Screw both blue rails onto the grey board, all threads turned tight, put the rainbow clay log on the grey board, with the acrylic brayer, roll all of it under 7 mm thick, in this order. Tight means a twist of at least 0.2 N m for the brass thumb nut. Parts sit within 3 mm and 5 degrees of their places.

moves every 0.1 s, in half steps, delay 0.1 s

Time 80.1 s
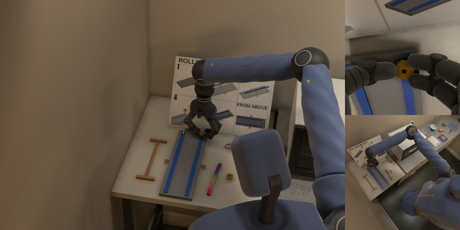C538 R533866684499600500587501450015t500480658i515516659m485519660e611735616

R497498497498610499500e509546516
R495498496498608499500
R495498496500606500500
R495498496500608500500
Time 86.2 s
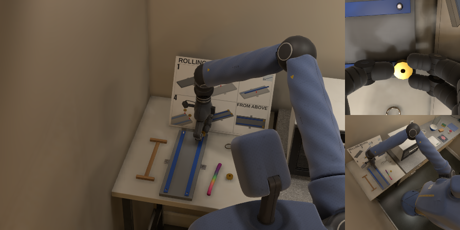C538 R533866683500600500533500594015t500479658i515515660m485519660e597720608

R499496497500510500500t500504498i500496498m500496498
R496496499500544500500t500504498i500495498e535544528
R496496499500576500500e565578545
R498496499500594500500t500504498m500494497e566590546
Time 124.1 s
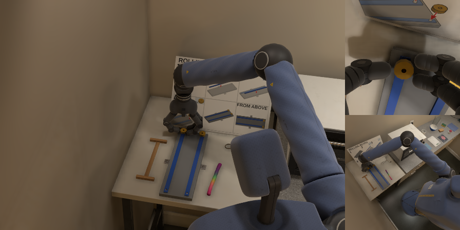C538 R514867688500600500599500516027t500474659i515524660m485524661e580726607

R499498497500402500500i500495500e497510503
R499496497500402500500t500503500i500495500m500494500e497510503
R499496497501402498500t500498499i500495500m500499499e497510503
R499498497501408498500t500498499i500495500e496512505
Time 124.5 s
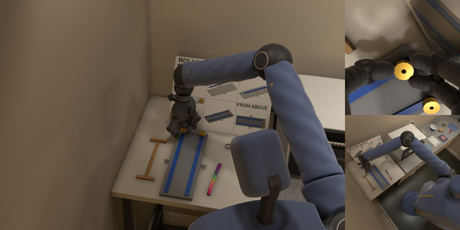C538 R514867687500600500571500571018t500478659i515518660m485519661e580726607

R499498497500442500500i500495500
R499498497500478500500t500502500i500500499m500498500
Rt500505498i500498498m500496499
Rt500507497i500496497m500494498
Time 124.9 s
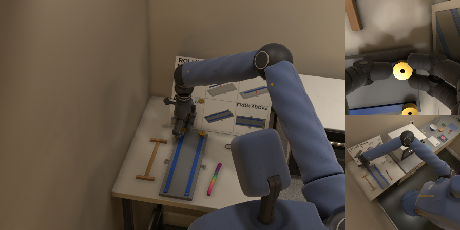C538 R514867687500600500541499591017t500478658i515516660m485518660e580726607

Rt500505498i500496498m500496498
Rm500495498
R501496498i500496499
Rt500505499
R501496498
R501496498
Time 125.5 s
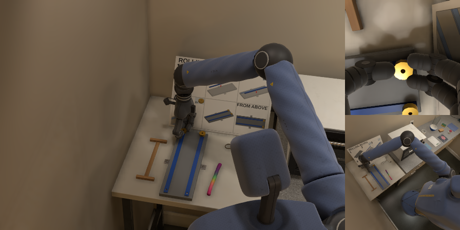C538 R514867687500600500542499591015t500479659i515515660m485517660e580726607

hold
Rt500506497i500495497
R501496498500526500500t500507497i500494497m500495498
R499496497500574500500t500507496
R498496499500610500500t500507496i500493497m500494497
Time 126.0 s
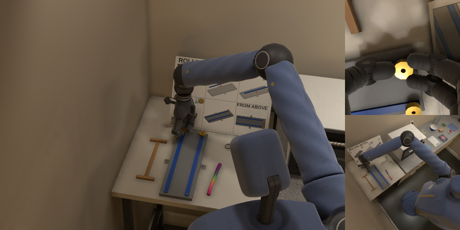C538 R514867687500600500562499579014t500479658i515515660m485516660e582728609

R500498500499622502500
R500496500502622501500t500507497m500494498
R501496498500620500500
R499496497500618500500
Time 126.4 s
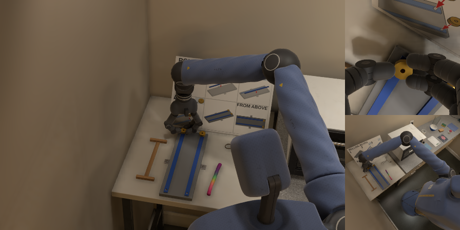C538 R514866688500600500600500502013t500479658i515514660m485516660e590737614

R499498497500614500500
R501498498500612500500
R501498498500612500500
R501498498500612500500
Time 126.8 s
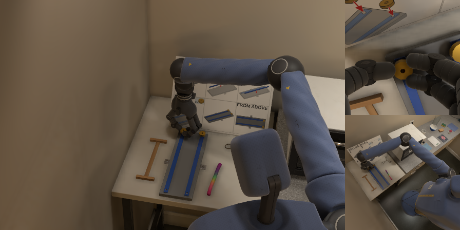C538 R514866688500600501569500428013t500479659i515514660m485516660e595746618

R501498498500608500500
R501498498500608500500
R501498498500606500500
R501498498500606500500e499538508
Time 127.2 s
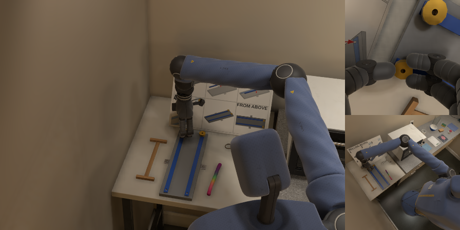C538 R514866688500600501507501400013t500479659i515514660m485516660e597753620

R503498499500606500500
R503498499500606500500
R501498498500604500500
R501498496500602500500
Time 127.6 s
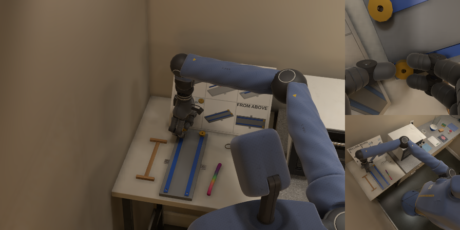C538 R514866688500600501436501424013t500480658i515515660m485516660e599760622

R501498496500602500500e501528503
R501498498500602500500
R501498496500600500500
R501498498500598500500e496518501
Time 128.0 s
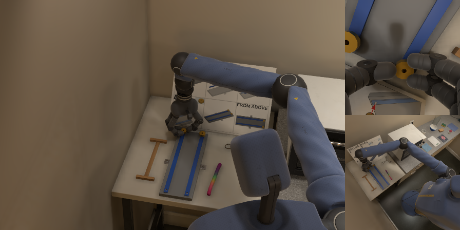C538 R514866688501600500400501496013t500480658i515515660m485517660e601767623

R501498498502598501500e496508501
R501498498502598501500e494502500
R501498498499598502500e498504499
R501498498499600502500e494504500
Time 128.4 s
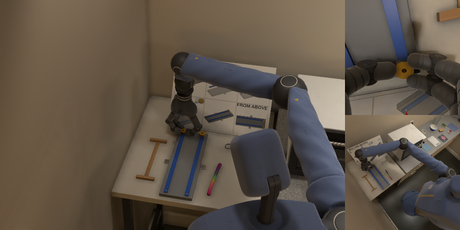C538 R514866687500600501422500562013t500481658i515515660m485517660e601767623

R501498498500600500500t500504498i500495498m500495498e492504499
R501498498500598500500t500501499i500499499m500499499e492504499
R501498498502596501500t500499500i500501500m500501500e496508501
R501498498502548501500t500498500i500502500m500503500e494488498
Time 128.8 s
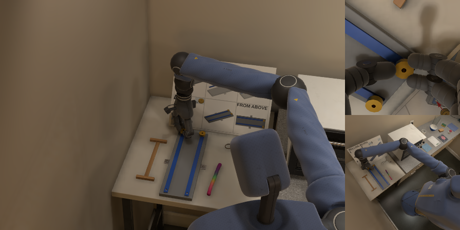C538 R514866687501600500473500596014t500480658i515516661m485517660e600767623

R503498499500468500500t500497500i500503500m500504500
R501496498500412500500t500496500i500505500m500505500e489470494
R499498497500396500500t500494500i500508499m500506500
R496496499500394500500t500497500m500504500
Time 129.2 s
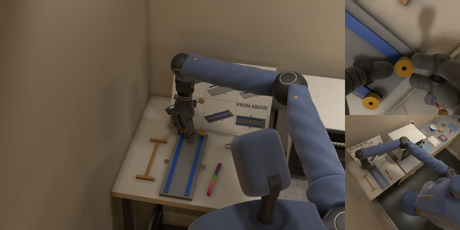C538 R515867688501600501443500582026t500475658i515523661m485522660e600761622

R496496499500394500500t500499500i500504499e483474494
R496496499500394500500i500501500
R496496499500394500500t500501500i500499500
R499498497500394500500i500498500e479474492
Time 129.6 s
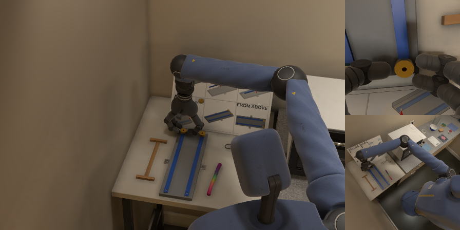C538 R514867688500600500404500528030t500473658i515526660m485525660e599756621

R500496500501394498500
R499496497501392498500e477466487
R497496497500390500500
R497496497500388500500
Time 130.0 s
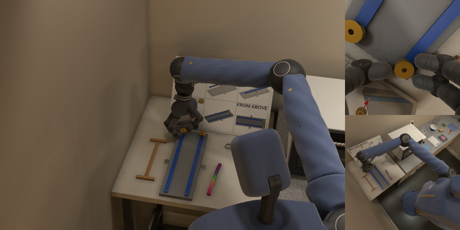C538 R514867688500600500418500443028t500474658i515525660m485525660e595746618

R498496499500386500500e471466485
R496498499501386498500
R497496497501386498500
R499496497500384500500e469464480
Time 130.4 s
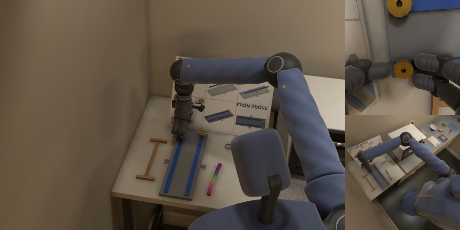C538 R514867688501600500477500403028t500474658i515524660m485525660e591740615

R499496497500382500500
R499496497502382501500
R497496497502384501500
R499496497500390500500
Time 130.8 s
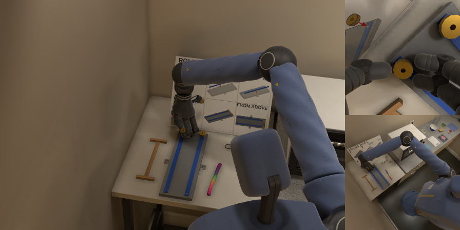C538 R514867688500600500558500419028t500474658i515524660m485525660e584731611

R498496499500396500500e474490489
R499498497500400500500e488504498
R499498497500402500500e497510503
R499498497501402498500e499510504
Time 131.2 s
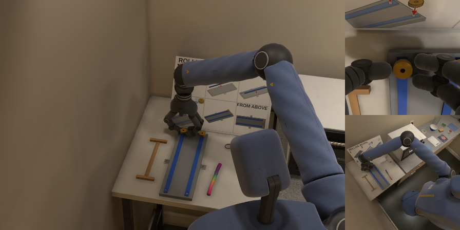C538 R514867688500600500600500490028t500474658i515524660m485525660e580726607

R499496497501400498500e499510504
R499498496500400500500t500503500i500497500m500496500e497510503
R499498497500400500500t500504500i500495500m500495500e497510503
R499496497501400498500t500504500m500495500e496512505
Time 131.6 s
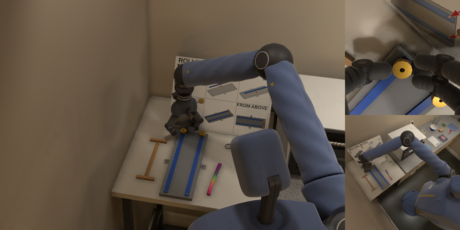C538 R514867688500600500581500559024t500476659i515522660m485522660e580726607

R499496497501402498500t500498500i500495500m500495500e496512505
R499498497500400500500i500495500m500495500e496512505
R501498498500410500500i500495500m500495500e497510503
R499498497500444500500i500495500m500499500
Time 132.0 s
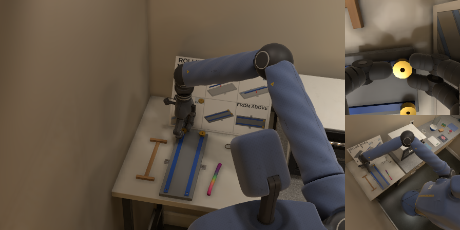C538 R514866688500600500530500595020t500475659i515517660m485517660e580726607

Rt500503499i500499499m500499499
Rt500506498i500497498m500497498
Rt500508497i500495497m500495497
Rt500505498i500496498m500497498
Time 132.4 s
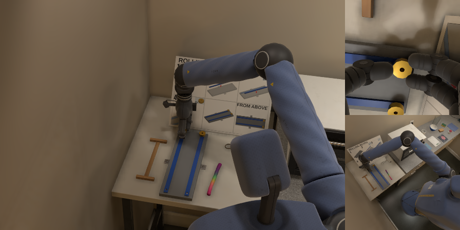C538 R514867688500600500515500599017t500477658i515517660m485516660e580726607

Rt500505498m500496498
R499496497500526500500
R499496497500564500500
R499498497500592500500i500495497m500495497e533550531
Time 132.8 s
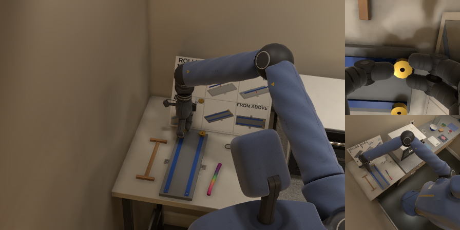C538 R514866688500600500535500594016t500478658i515517660m485516660e582727608

R499498497500600500500t500505498i500494497m500494497e546574542
R499498497500602500500t500506497e544580542
R499498497500602500500i500494497m500493497
R499498497500600500500t500508497i500492497m500492497
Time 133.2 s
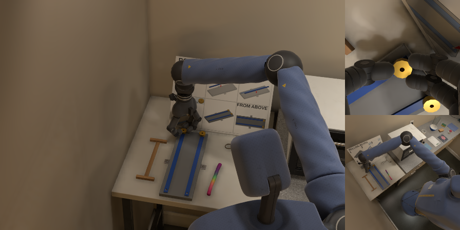C538 R514866688500600501589500546016t500478658i515516660m485515660e592740616

R499498497500600500500
R498498499500588500500
R498498499500568500500
R498500499500556500500
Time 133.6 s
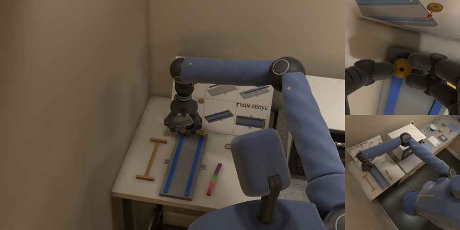C538 R514866687500600501599500486015t500478658i515516661m485515660e595747618

R498500499500552500500e494520504
R500500500500550500500
R500500500500550500500
R500500500500550500500
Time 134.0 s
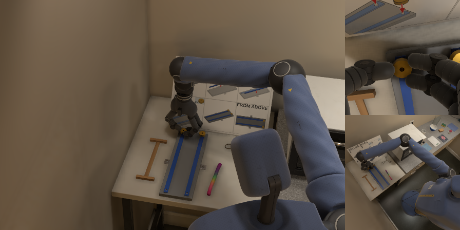C538 R514866687501600500587500450015t500478658i515516661m485515660e596750619

R500500500500550500500
R500500500502550501500
R500500500502550501500e496506501
R500500500500550500500e491498497
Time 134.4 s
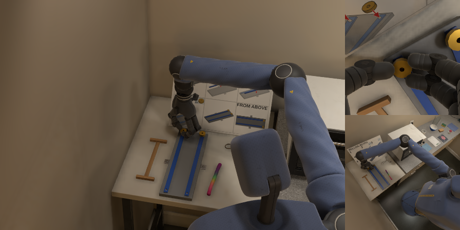C538 R514866687500600501563500422015t500478658i515516660m485515660e597752620

R500500500500550500500
R500500500500550500500
R500500500502550501500e497512503
R502500501502550501500e492498499
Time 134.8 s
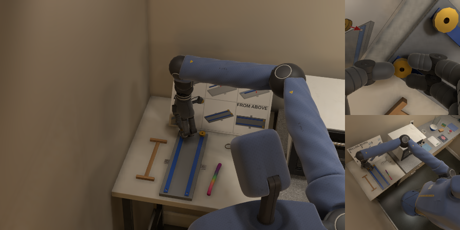C538 R514866687501600500535500406015t500478658i515516660m485515660e597753620

R502500501502550501500e492494497
R502500501500550500500
R502500501500550500500
R502500501500550500500e496508501
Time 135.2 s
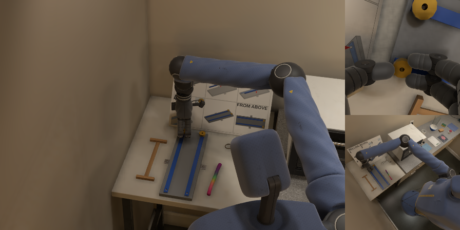C538 R514866687500600500494500400015t500478658i515516661m485515661e597753620

R502500501502550501500t500508496m500491495e492498499
R502500501502550501500
R502500501500552500500e497512501
R502500501500552500500e490502498
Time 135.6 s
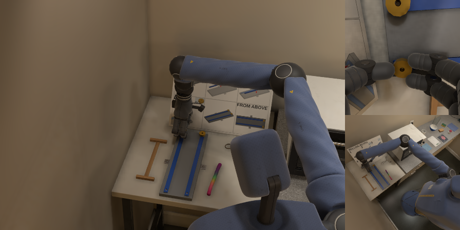C538 R514866688500600500458500409015t500478658i515516661m485516661e597753620

R502500501500550500500
R502498501502550501500e497510503
R502498501502550501500e493504502
R502500501501550498500e491498497
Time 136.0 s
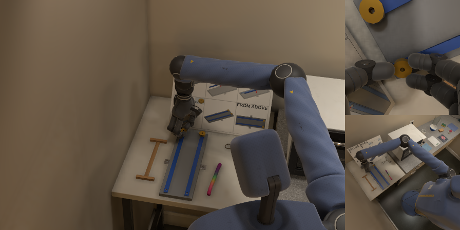C538 R514866688500600500428500430015t500478658i515516661m485516661e597752620

R502500501500550500500
R502500501500552500500e496508501
R502500501502552501500e492498499
R502498501503542499500
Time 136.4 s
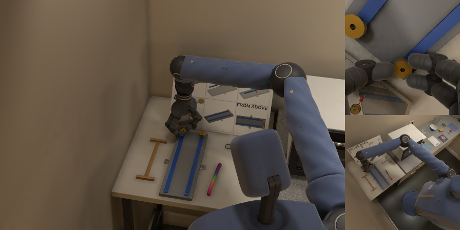C538 R514866688500600500410500457015t500478658i515516661m485516661e597752620

R499498497500498500500
hold
hold
R499498497
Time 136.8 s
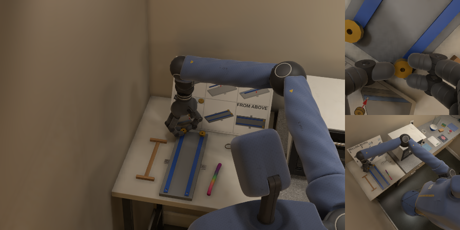C538 R514866688500600500408500460015t500478658i515516661m485516661e597751620

hold
Rm500489494
R499498497500510500500t500509496i500491495m500488493
R499498497501524498500t500508497m500489494
R498498499501534498500t500509496m500488493
R498498499500538500500t500510495i500490494m500486492e487504500
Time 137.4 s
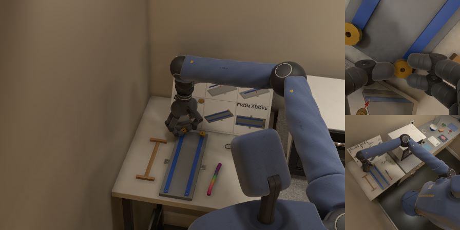C538 R514866687500600500405500467015t500478658i515516661m485517661e597751620

R498498499500538500500t500512495i500490494m500485491
R497498501500538500500m500484491
R499498502500538500500
R499498504502538501500e493508502
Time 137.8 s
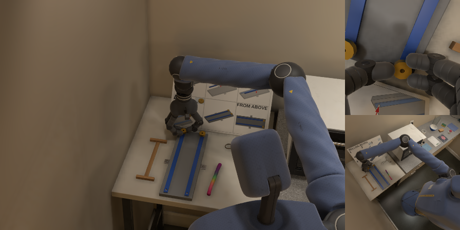C538 R514866687500600500400500497014t500478658i515513660m485518661e597753620

R499498504500538500500e489494496
R501498504500538500500
R501496504500528500500i500495496
hold
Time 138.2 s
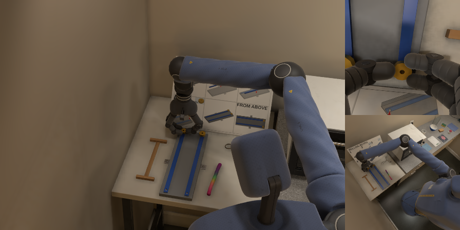C538 R514867687501600500402501522012t500479658i515511659m485517660e596752620

hold
R499498497500500500500
hold
hold
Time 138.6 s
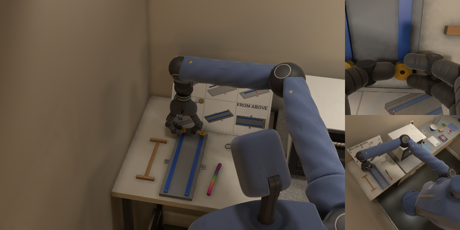C538 R514867687501600500403501523012t500480658i515511659m485517660e596752620

hold
hold
R499496497500500500500
hold
hold
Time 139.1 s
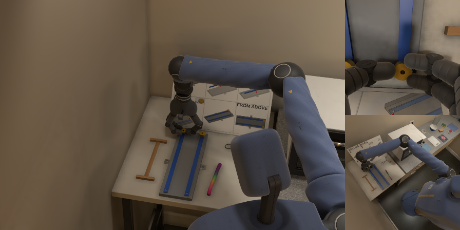C538 R514867687501600499403501523012t500480658i515511659m485517660e596752620

hold
Rt500506497i500497498m500490494
R499496502502504501500t500501500i500499500m500498500
R498494506t500499500i500501500m500501500
Rt500498500i500503500m500502500
R500496506501502503500t500497500i500505500m500503500
